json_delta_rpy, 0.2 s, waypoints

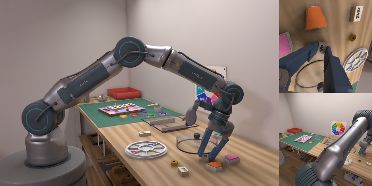R 539 -307 27, -29 24 -93, -72 58 38, 23. Base. Camera -83 -1013 414, 45 88 -16, 88 -46 -3

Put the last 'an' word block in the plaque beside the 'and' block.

{"arm": {"position": {"x": 0.2, "y": 2.1, "z": 15.7}, "rotation": {"roll": -1.1, "pitch": -0.6, "yaw": -2.0}, "grip": 0.15}, "base": {"forward": 0.0, "left": -0.1, "turn_left": 0.0}}
